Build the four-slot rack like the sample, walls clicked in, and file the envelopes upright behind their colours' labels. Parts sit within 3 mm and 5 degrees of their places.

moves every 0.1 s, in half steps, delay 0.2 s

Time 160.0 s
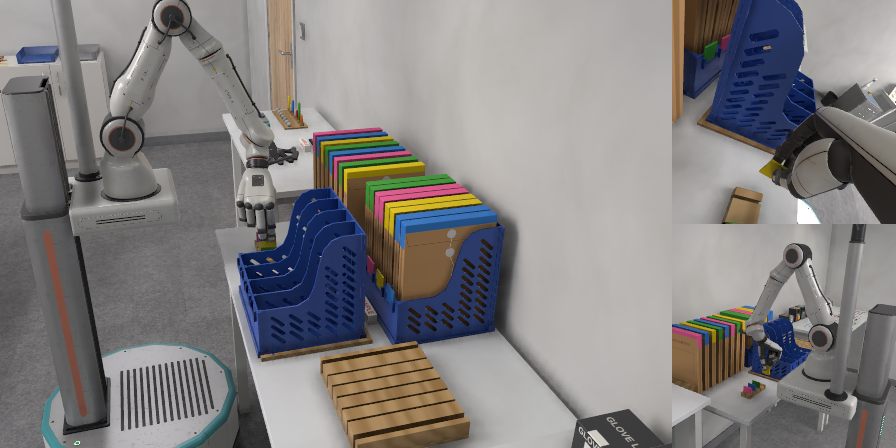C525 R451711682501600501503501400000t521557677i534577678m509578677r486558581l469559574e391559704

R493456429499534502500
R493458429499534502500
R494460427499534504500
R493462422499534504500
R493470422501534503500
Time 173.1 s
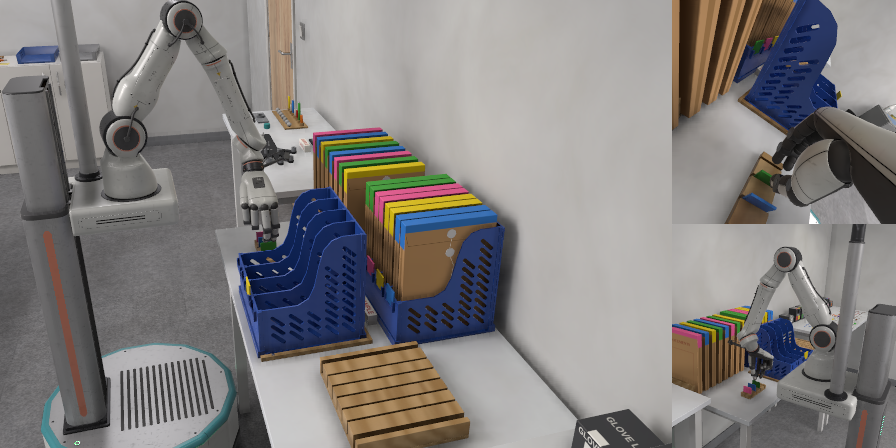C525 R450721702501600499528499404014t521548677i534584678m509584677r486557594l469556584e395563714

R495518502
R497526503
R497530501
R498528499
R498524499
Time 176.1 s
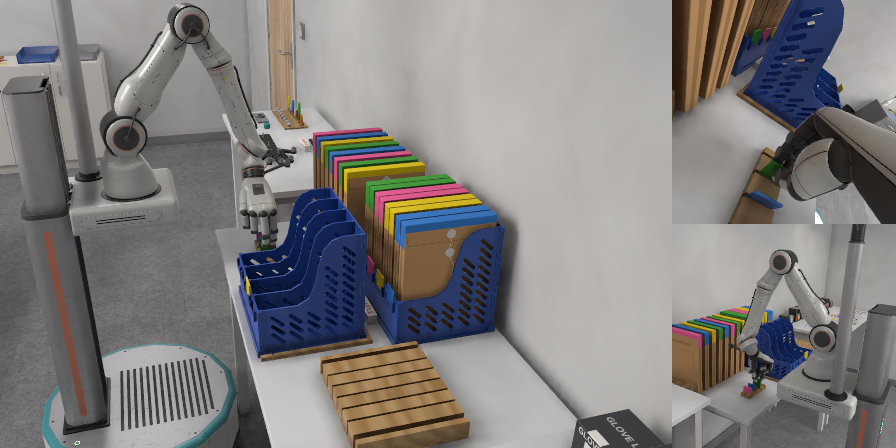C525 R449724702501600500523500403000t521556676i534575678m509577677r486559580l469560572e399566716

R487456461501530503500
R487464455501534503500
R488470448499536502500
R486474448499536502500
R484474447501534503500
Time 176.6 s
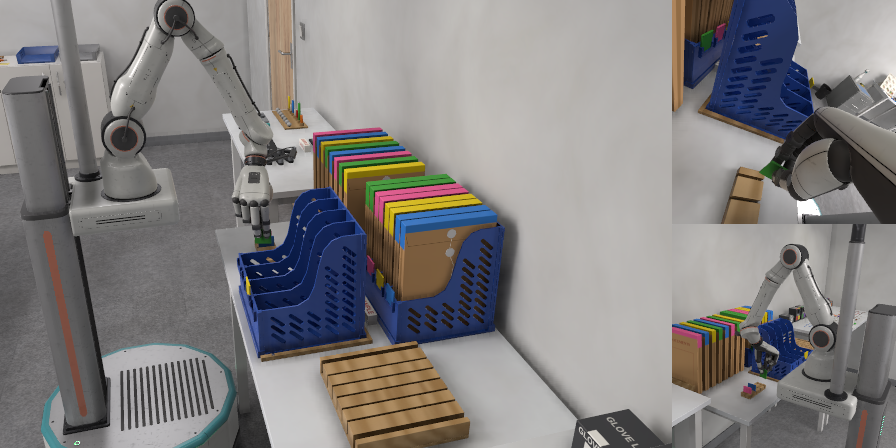C525 R446713691501600501496501400000t521556676i534575678m509577677r485560579l469560572e392560708

R485472445501534503500
R485468445499534502500
R485466449499534502500
R485466449499534502500
R486472448500534504500
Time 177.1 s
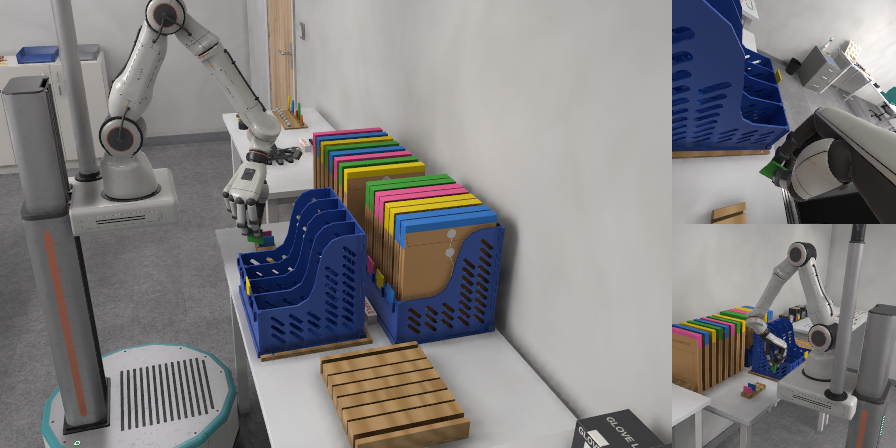C525 R442705677500600502464502407000t521556676i534575678m509577677r485560579l469560572e389557700

R486476448500534504500
R486480448499534502500
R486478448499534502500
R485476445501534503500
R485476445501534503500
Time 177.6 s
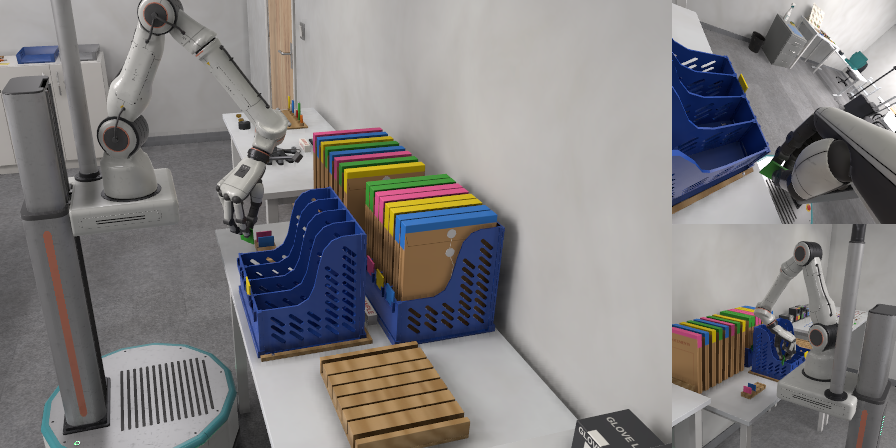C525 R438698662498600504435502424000t521556676i534575678m509577677r485560579l469560572e387556693

R483476442500534504500
R485482445500534504500
R487490450501534503500
R491504456501532503500
R494518466499526502500
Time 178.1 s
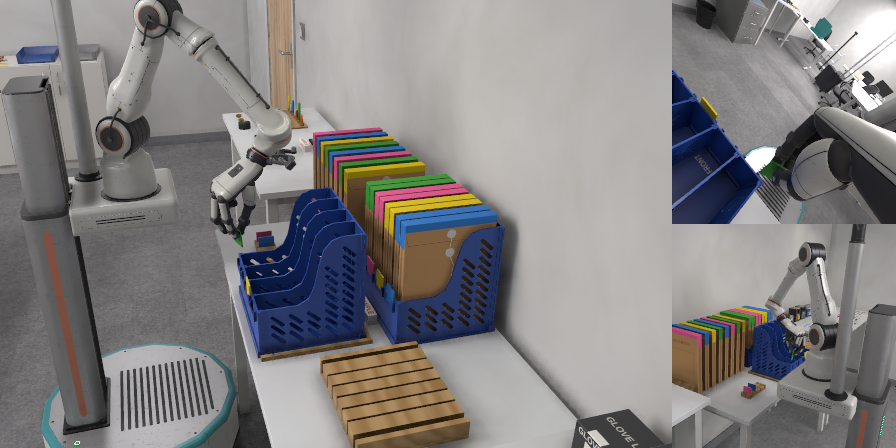C525 R434692647497600507414501449000t521556676i534575678m509577677r485560579l469560572e387557685

R498526476499518502500
R501528485499514502500m499495498
R501524492
R499518497500504500500
hold
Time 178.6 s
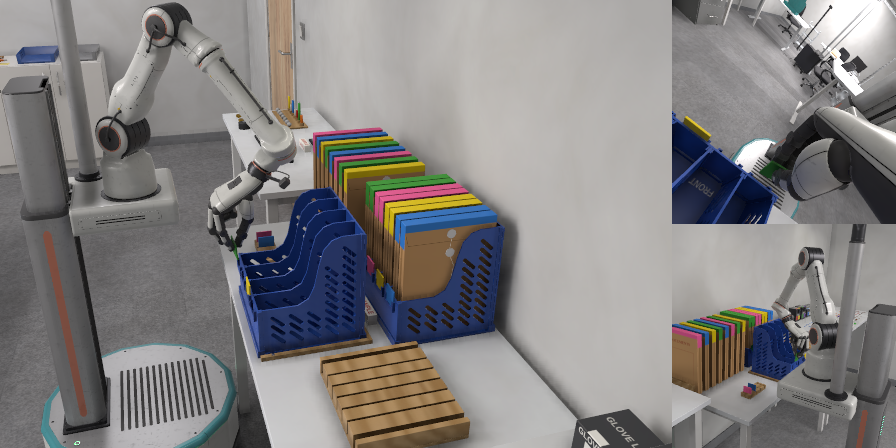C525 R433698640497600508405500468000t521556676i534575678m509577678r485560579l469560572e394562678

hold
R500498500
hold
R500500500
R504502500500502500500
R509504499
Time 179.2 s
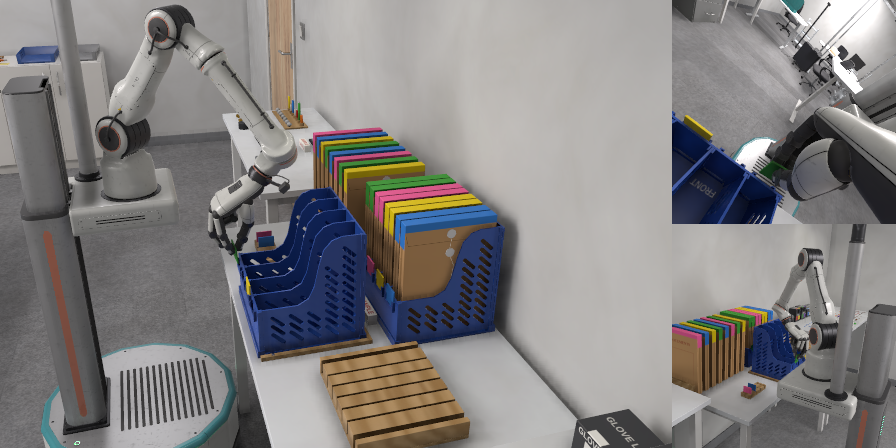C525 R433699640497600508405500469000t521556676i534575678m508577678r485560579l469560572e396563677

R511504500
R507504503
R503506503
R501508503500502500500
R502506501499506502500
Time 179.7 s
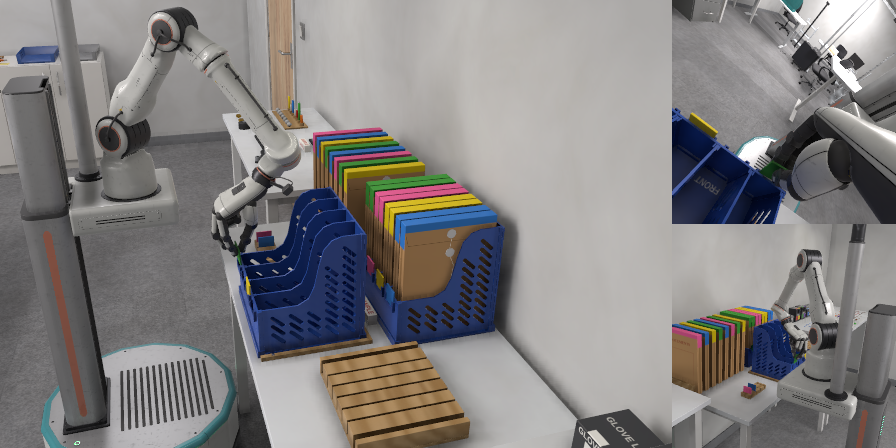C525 R436701640497600508405499470000t521556676i534575678m508577678r485560579l469560572e398565676

R503502499499512502500
R503500499499514502500
R503500499497512501500
R500500500496506500500
R499500504494502500500
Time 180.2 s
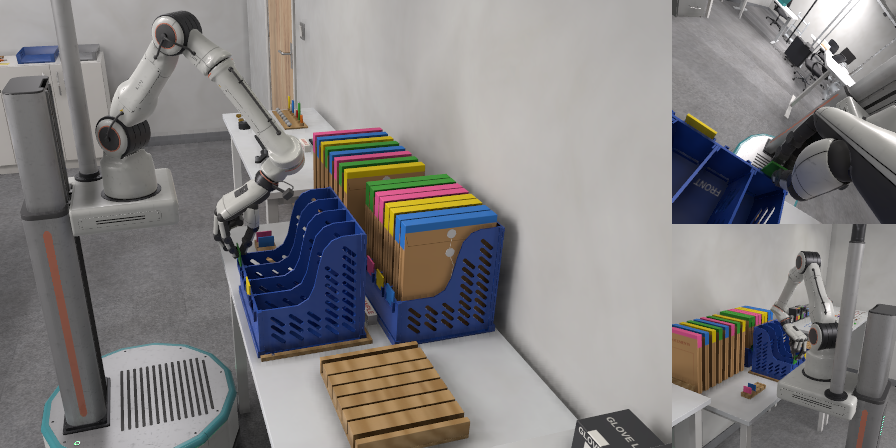C525 R436702640496600508403498477000t521556676i534575678m508577678r485560579l469560572e401567675

R498502506492498499500
R497504507489498500500
R499504508489496502500
R500504506490492503500
R498502506
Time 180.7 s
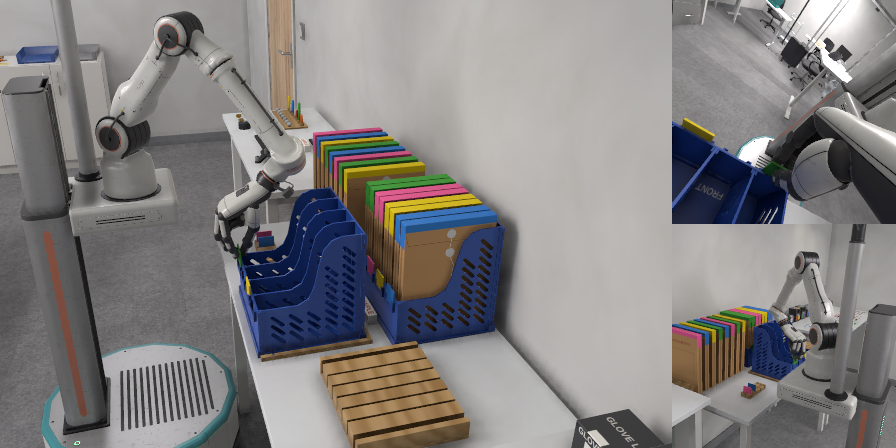C525 R436703640495600501402496479000t521556676i534575678m508577678r485560579l469560572e402567676

hold
hold
hold
hold
R497498501
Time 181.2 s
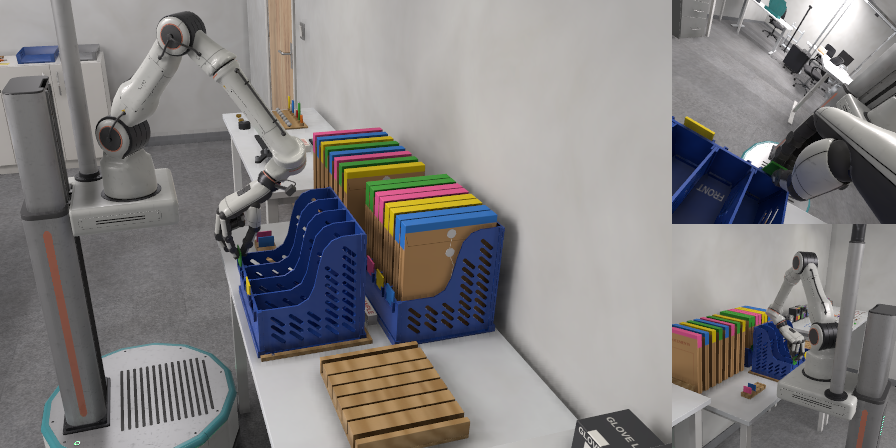C525 R436704641494600497403494476000t521556676i534575678m508577678r485560579l469560572e402567678

R495498502
hold
hold
hold
R498506499500498500500
R499512497502496501500
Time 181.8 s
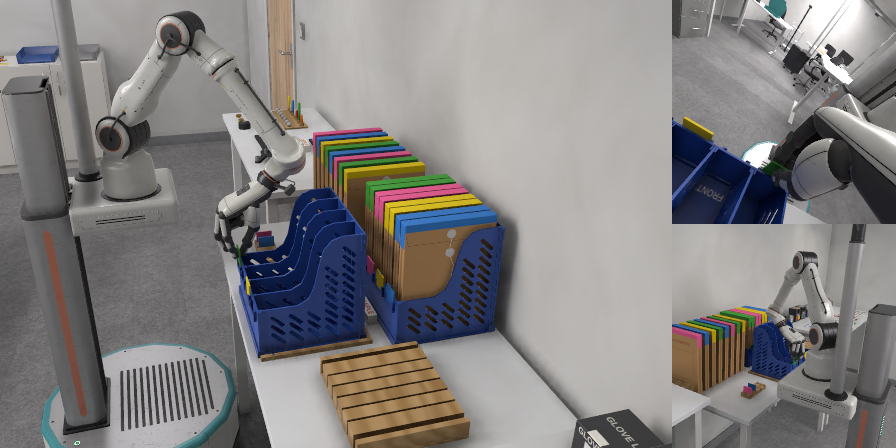C525 R436703641494600497403494476000t521556676i534575678m508577678r485560579l469560572e402567678

R500514500501496503500
R500514500
R500512500
R498508499
hold
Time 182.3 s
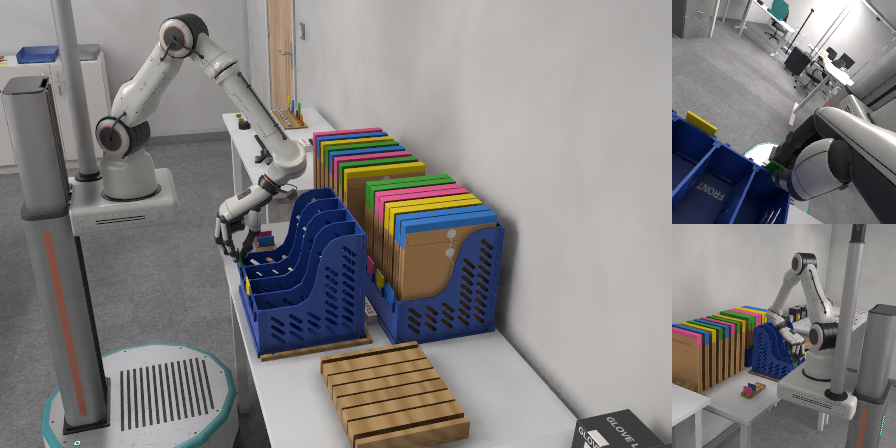C525 R436706641493600497404492474000t521556676i534575678m508577678r485560579l469560572e404569677

R497502501
hold
hold
R498498499
hold
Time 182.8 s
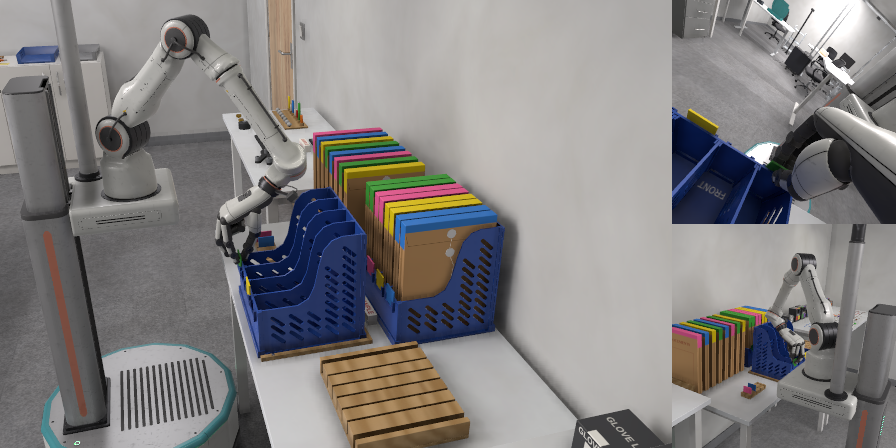C525 R436707641493600497404493474000t521556676i534575678m508577678r485560579l469560572e405569677

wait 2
Rt501509497i499495498m500497499
Rt500501500i500499500m500499500
Rt500499500i500501500m500501500
Rt500499500i500501500m500502500
Rt500498500i500502500m500502500
Rt500498500i500503500m500503500r501500500l499500500
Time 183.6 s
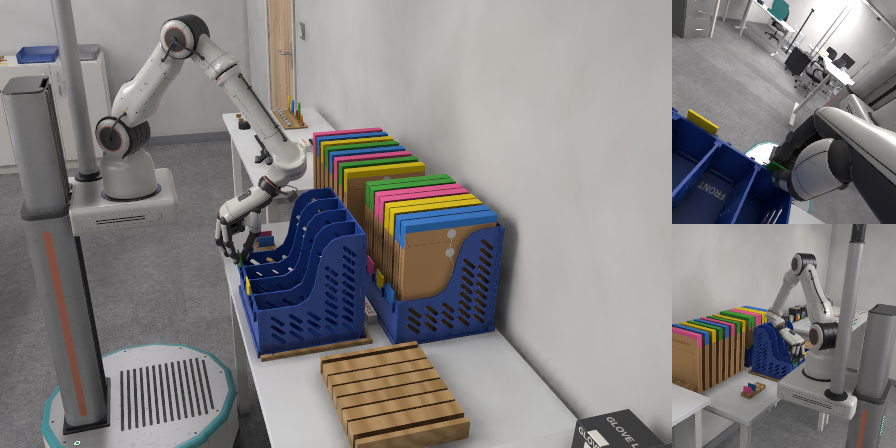C525 R436707641493600497404493474001t521554677i534576679m508577678r485560579l469560572e405569677

Rt500493500i499508500m500505500r501499502l500498503
R499500502t501493500r501499505l500498505
Rt501495500i500504500r500496507l501497508
Rt501500500r499498508l501499504
Rt500502500l501500502
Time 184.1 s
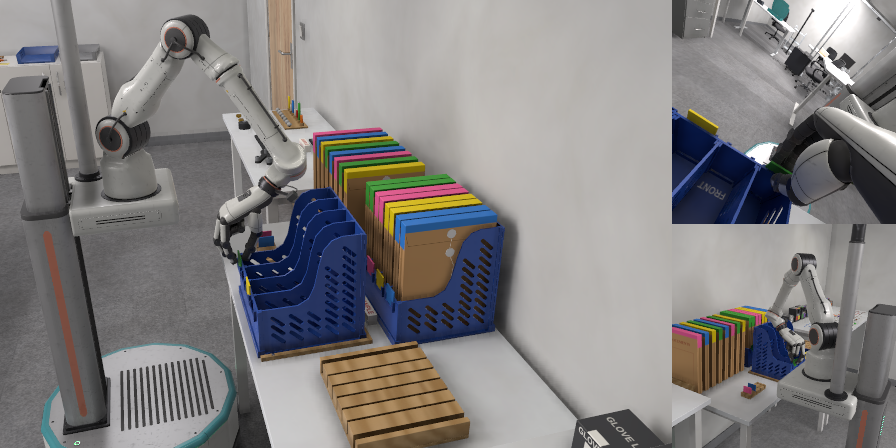C525 R436707641493600497404493474014t521548677i533584679m508583678r487559582l468558575e405569677

Ri500500499r500501505l501500502
Rr500500503
Rr500500503l500500502
Rr500500502l500500502
R498494499
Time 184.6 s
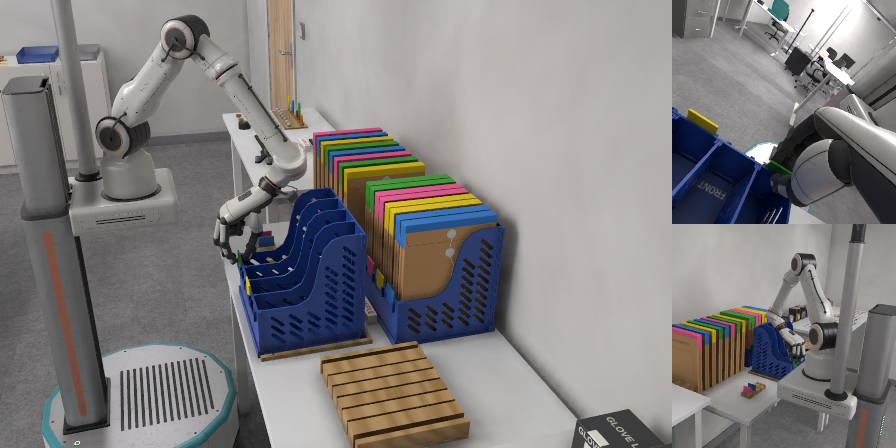C525 R436707641493600497404493474014t521549677i534585678m508584678r486557592l469557581e405569677

R498482499l501500502
R499470504500498500500l501499501
R501464509500494500500l501499501
R502466518500488500500
R503474531500480500500
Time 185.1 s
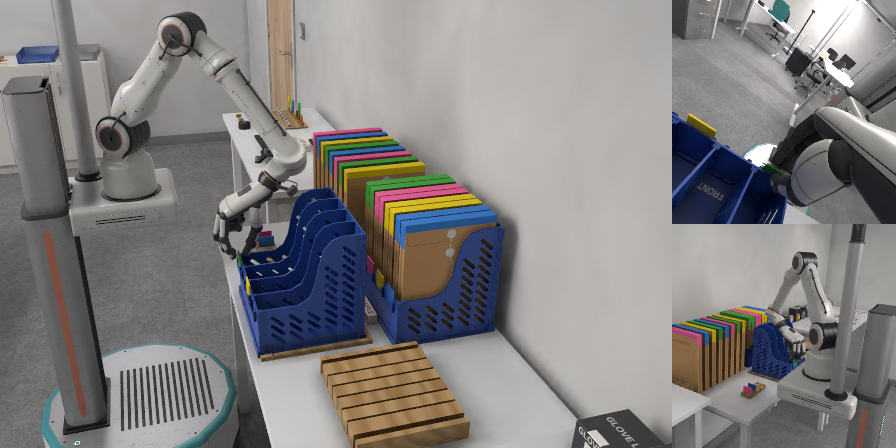C525 R437703641493600497404493473014t521549677i534585678m508584678r486557594l470556584e403567678

R503484544500472500500
R503492555500466500500
R505496560500464500500
R505502560501464498500
R505506560503464499500
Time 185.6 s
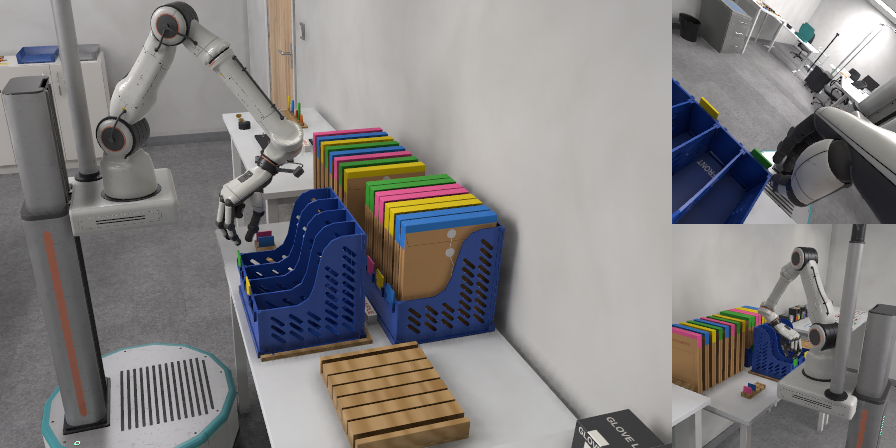C525 R438698652494600495414493450014t521549677i534585678m508584678r486557594l470556584e397562686

R505512560503464499500
R508516559503466499500
R508518559503466499500
R506518558503464499500
R506518558504464500500
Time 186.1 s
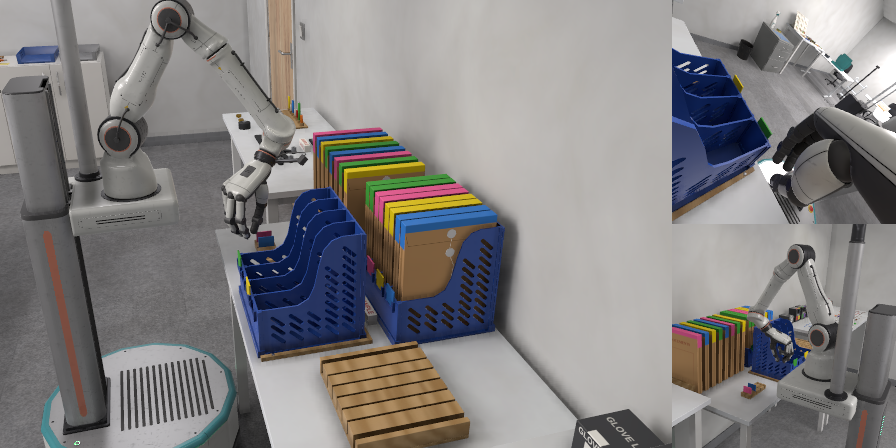C525 R440701669497600495436494423014t521549677i534585678m508584678r486557594l470556584e394560696

R506520558504464500500
R507520556503464499500
R507520556503464499500
R508520557503464497500
R507522556505464498500
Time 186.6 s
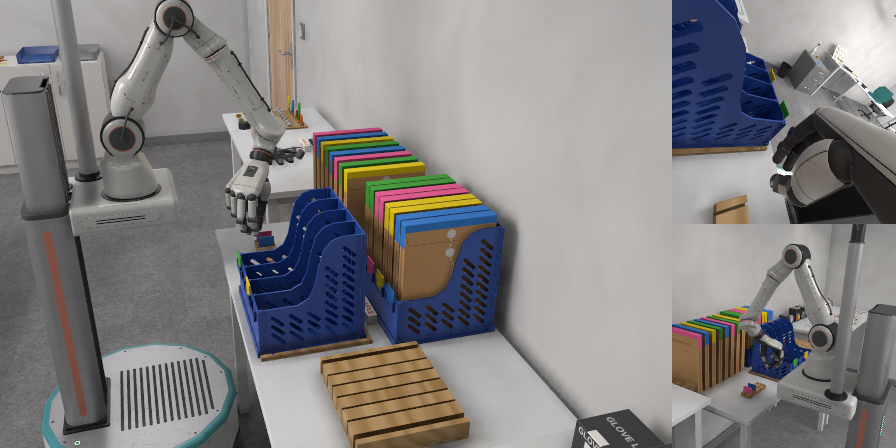C525 R443707685499600495466495406014t521549677i534585678m508584678r486557594l470556584e392560705

R504522557505464498500
R507522556503464499500
R506524552503466499500
R507526550505466498500
R504526544504466500500
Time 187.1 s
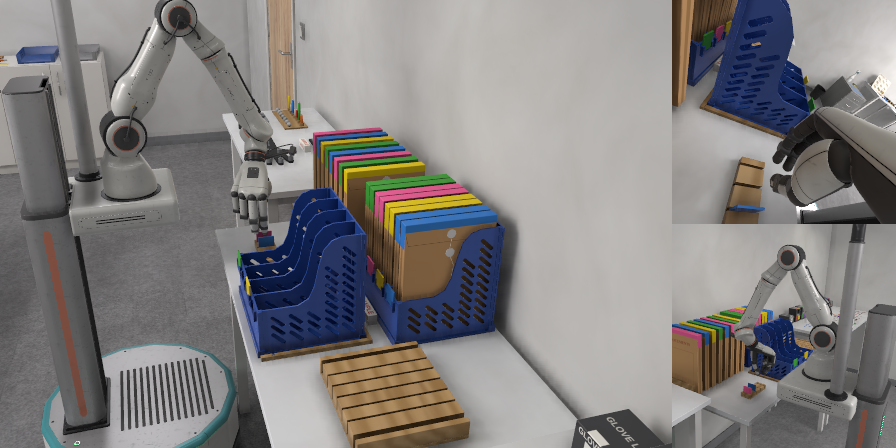C525 R445713701501600497500497400014t521549677i534585678m508584678r486557594l470556584e392561713

R504524534503472499500
R502520522503480499500
R499514513503488499500
hold
hold
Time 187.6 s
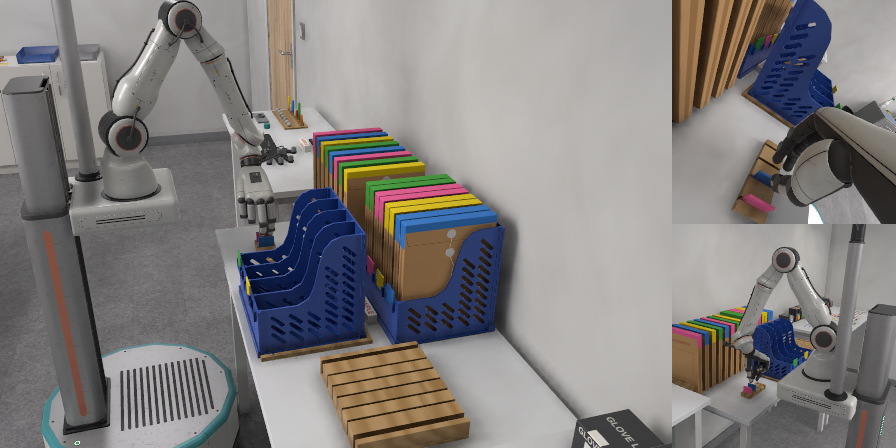C525 R446720711502600499526499403014t521549677i534585678m508584678r486557594l470556584e393563719

hold
hold
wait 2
R501498496
hold
hold
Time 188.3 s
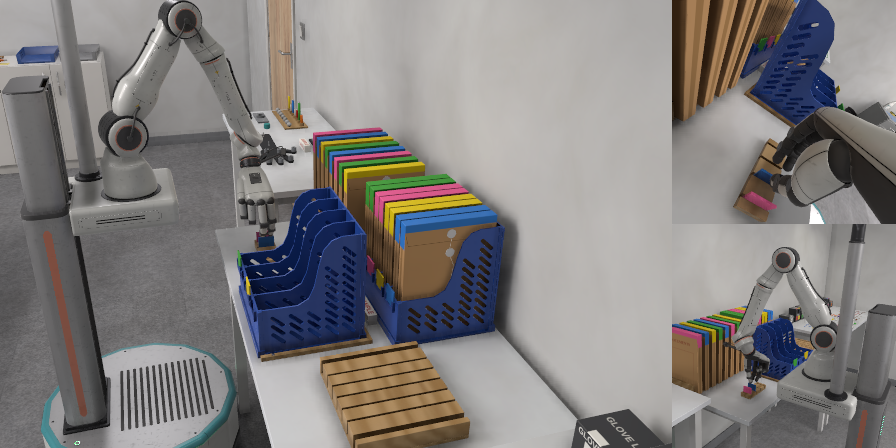C525 R446721712502600500527499404014t521549677i534585678m508584678r486557594l470556584e393563719

hold
R500508500
R499518504499498502500
R499526504
R499530502
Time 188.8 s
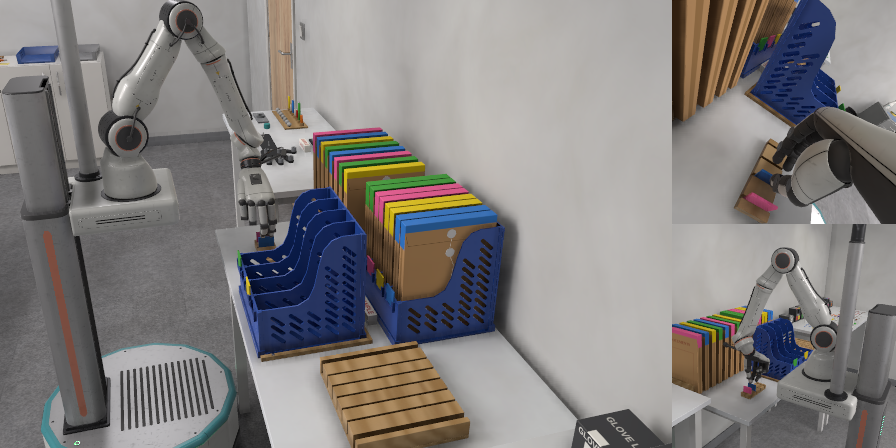C525 R447722712502600500527499404014t521549677i534585678m508584678r486557594l470556584e393564720

R498528499
R497524497
R499514497
hold
hold
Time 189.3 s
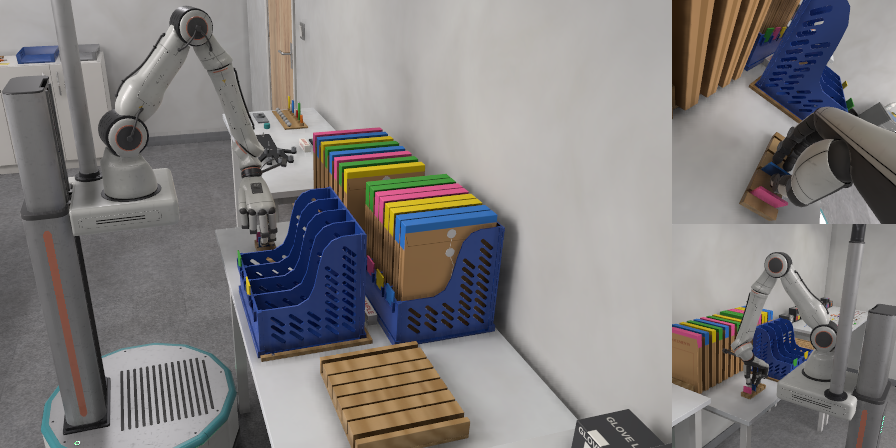C525 R446730712501600500528499404014t521549677i534585678m508584678r486557594l470556584e399569723

Rt500503500i500498500m501497500
Rt500505500i500496500m501495500
Ri500496500m500495500
Rt500504500i500496500m500494500
Rt500504500i500496500m500494500
Rt500499500i500496500
